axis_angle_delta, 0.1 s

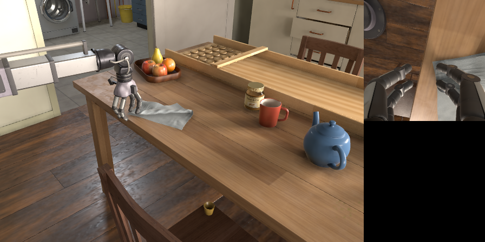R 691 304 781, 0 0 -100, 64 77 0, 46, tips 18 -31 147, 18 31 147, -18 31 146, -18 -31 146. Camera 805 -833 1423, 8 85 -52, 100 -9 0

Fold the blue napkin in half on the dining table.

position: 0.0 0.0 0.4; gripper: 4.6; thumb: 0.0 0.0 0.0; index: 0.0 0.1 0.0; middle: 0.0 0.1 0.0; ring: 0.0 0.0 0.0
